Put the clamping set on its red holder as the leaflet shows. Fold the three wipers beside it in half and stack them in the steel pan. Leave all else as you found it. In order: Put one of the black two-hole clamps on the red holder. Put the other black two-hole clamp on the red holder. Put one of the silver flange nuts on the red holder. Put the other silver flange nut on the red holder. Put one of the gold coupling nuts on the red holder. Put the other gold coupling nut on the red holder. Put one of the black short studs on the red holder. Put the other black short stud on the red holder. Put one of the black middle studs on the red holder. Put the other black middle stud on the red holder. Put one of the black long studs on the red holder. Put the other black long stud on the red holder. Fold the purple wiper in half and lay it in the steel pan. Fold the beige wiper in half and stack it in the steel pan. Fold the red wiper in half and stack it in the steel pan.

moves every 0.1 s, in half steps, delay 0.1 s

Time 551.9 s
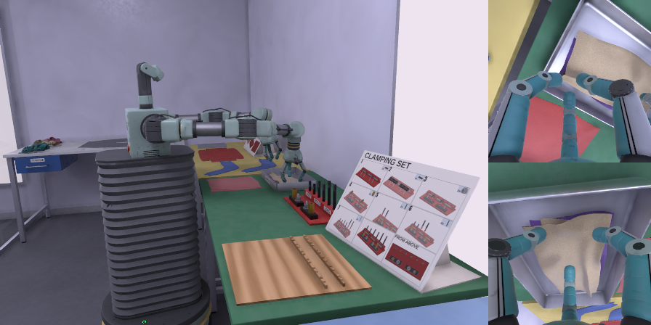C511 R554609675495599515410489541068t500458647i536521646m464521646e499542625 L536593722521596518593486466022t500519646i517490647m484491647e460540743

R496492500
hold
R496494500
hold
hold
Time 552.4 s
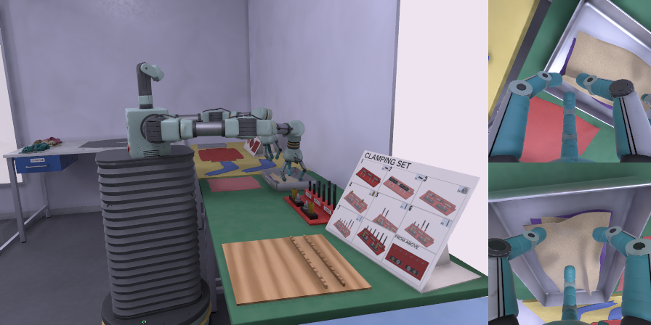C511 R554608675495599515410489541068t500458647i536521646m464521646e499541625 L536593723521596518593486466022t500519646i517490647m484491647e460540743

hold
R489486499t500496500i504502500m496502500 L485498503t500504500i503498500m496498500
R485474499t500487500i511507500m489506500 L475500505499500502500t500513500i511494500m489494500
R474460498500496500500t500480500i518511500m482510500 L460504508500500504500t500521500i518490500m482490500
R462456498498492499500t500481500i517510500m483510500 L449506511499500506500t500525500i522487500m477487500
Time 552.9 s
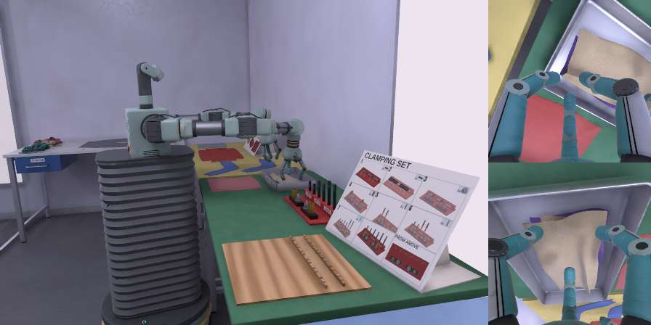C511 R553606674495599515410490541082t500450647i542524647m458524646e499540624 L534593723520596518593487466035t500526646i522487647m478487647e460540745

R448464495496482498500m488507500 L440506511499502506500t500527500i524486500m475486500
R436476493495472497500 L434506513496502507500t500527500i525486500m475485500
R427486493492464498500t500498500 L432508514498502508500i518490499
R422492493492462498500 L432510514498500508500t500511500i511494499m489494499
